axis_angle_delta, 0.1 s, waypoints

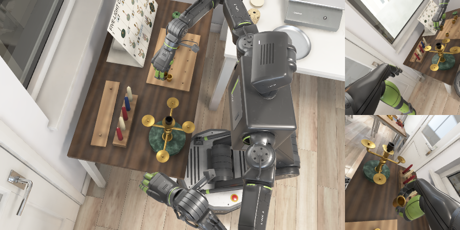R 365 -220 199, 1 0 -100, 57 82 0, 22, tips 15 28 124, 24 66 125, 7 64 126, -10 41 57, -22 41 51. L 360 323 400, 0 0 -100, -76 64 0, 96, tips 15 12 123, 21 -106 124, 4 -106 125, -13 -107 122, -28 -104 102. Base. Camera 382 533 1448, -4 -41 -91, -100 -1 5

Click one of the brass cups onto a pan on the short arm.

right position: 2.6 9.1 2.4; rotation: 0.02 -0.05 1.00 4.3; gripper: 0.7; thumb: 0.2 1.9 -0.5; index: -0.2 -1.0 -0.3; middle: 0.0 -0.9 -0.3; ring: -0.1 0.1 -0.1; little: 0.1 -0.1 0.0
left position: 0.1 0.0 0.0; rotation: 0.54 -0.40 0.74 0.6
base: 0.0 0.0 0.0
